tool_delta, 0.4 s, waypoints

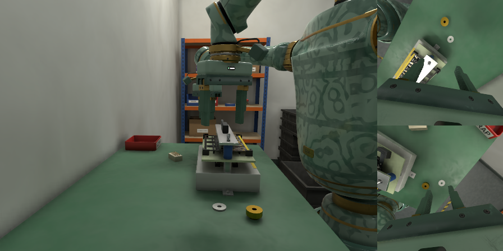R 68 117 896, 1 100 1, -66 0 75, 40. L 75 74 510, -1 100 0, -91 -1 -40, 76. Base. Camera 249, 0 17 99, 100 0 0

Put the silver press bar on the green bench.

R501500500500500500500 L411438499501501408500 B500500500
